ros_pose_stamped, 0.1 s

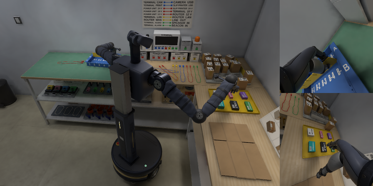R 415 -576 215, 0 0 -100, 100 0 0, 96, tips 15 -12 123, 21 106 124, 4 106 125, -13 107 122, -28 104 102. L 483 794 73, -5 27 -96, -89 -46 -8, 0, tips 15 -41 124, 24 -53 125, 6 -53 124, -10 -43 56, -22 -42 51. Base. Camera -788 -822 1091, 57 54 -62, 67 -74 -3
right_pose: {position: {x: 0.4148, y: -0.5758, z: 0.2153}, orientation: {x: -0.707, y: -0.707, z: 0.000, w: 0.000}}
right_gripper: {position: 0.0960}
right_thumb: {thumb_x: 0.0149, thumb_y: -0.0120, thumb_z: 0.1231}
right_index: {index_x: 0.0211, index_y: 0.1057, index_z: 0.1242}
right_middle: {middle_x: 0.0040, middle_y: 0.1062, middle_z: 0.1253}
right_ring: {ring_x: -0.0125, ring_y: 0.1067, ring_z: 0.1216}
right_little: {little_x: -0.0281, little_y: 0.1044, little_z: 0.1022}
left_pose: {position: {x: 0.4827, y: 0.7944, z: 0.0731}, orientation: {x: -0.848, y: 0.511, z: 0.094, w: 0.104}}
left_gripper: {position: 0.0000}
left_thumb: {thumb_x: 0.0154, thumb_y: -0.0409, thumb_z: 0.1238}
left_index: {index_x: 0.0239, index_y: -0.0534, index_z: 0.1250}
left_middle: {middle_x: 0.0063, middle_y: -0.0532, middle_z: 0.1245}
left_ring: {ring_x: -0.0100, ring_y: -0.0435, ring_z: 0.0557}
left_little: {little_x: -0.0220, little_y: -0.0420, little_z: 0.0506}
base: {forward: 0.0000, left: 0.0000, turn_left: 0.000}

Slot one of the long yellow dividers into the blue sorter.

right_pose: {position: {x: 0.4149, y: -0.5761, z: 0.2153}, orientation: {x: -0.707, y: -0.707, z: 0.000, w: 0.000}}
right_thumb: {thumb_x: 0.0149, thumb_y: -0.0119, thumb_z: 0.1231}
left_pose: {position: {x: 0.4827, y: 0.7937, z: 0.0719}, orientation: {x: -0.847, y: 0.511, z: 0.097, w: 0.105}}
left_thumb: {thumb_x: 0.0170, thumb_y: -0.0640, thumb_z: 0.1132}
left_index: {index_x: 0.0208, index_y: -0.0412, index_z: 0.1197}
left_middle: {middle_x: 0.0050, middle_y: -0.0428, middle_z: 0.1188}
left_ring: {ring_x: -0.0101, ring_y: -0.0437, ring_z: 0.0555}
left_little: {little_x: -0.0216, little_y: -0.0420, little_z: 0.0505}
